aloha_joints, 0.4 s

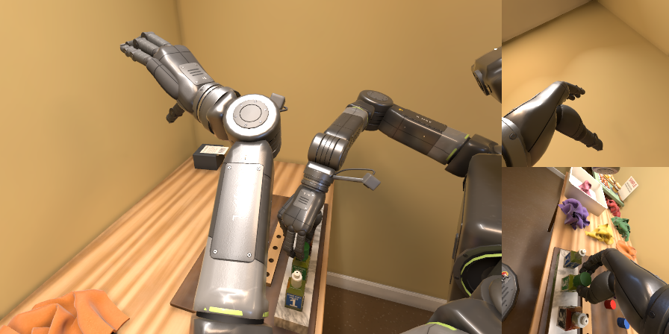R joints 115 10 -92 105 98 -51 10, 365 148 136, 0 -1 -100, 6 100 -1, 22, tips 14 28 124, 23 65 125, 6 65 125, -10 42 56, -22 42 51. L joints 103 59 -55 113 20 -56 60, 604 275 487, 94 0 -34, -34 0 -94, 96, tips 15 12 123, 21 -106 124, 4 -106 125, -13 -107 122, -28 -104 102. Torso joints 173. Camera 199 527 574, 55 -68 -49, -78 -62 -2
[1.799, 1.023, -0.952, 1.972, 0.341, -0.983, 1.054, 1.00, 0.015, 0.012, 0.123, 0.021, -0.106, 0.124, 0.004, -0.106, 0.125, -0.013, -0.107, 0.122, -0.028, -0.104, 0.102, 2.008, 0.170, -1.608, 1.829, 1.718, -0.887, 0.174, 0.22, 0.014, 0.028, 0.124, 0.023, 0.065, 0.125, 0.006, 0.065, 0.125, -0.010, 0.042, 0.056, -0.022, 0.042, 0.051, 0.173]

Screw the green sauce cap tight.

[1.797, 1.022, -0.953, 1.972, 0.339, -0.983, 1.055, 1.00, 0.015, 0.012, 0.123, 0.021, -0.106, 0.124, 0.004, -0.106, 0.125, -0.013, -0.107, 0.122, -0.028, -0.104, 0.102, 2.072, 0.086, -1.607, 1.974, 1.274, -1.163, 1.218, 0.07, 0.018, 0.051, 0.116, 0.022, 0.055, 0.122, 0.006, 0.053, 0.121, -0.010, 0.042, 0.056, -0.021, 0.041, 0.051, 0.174]
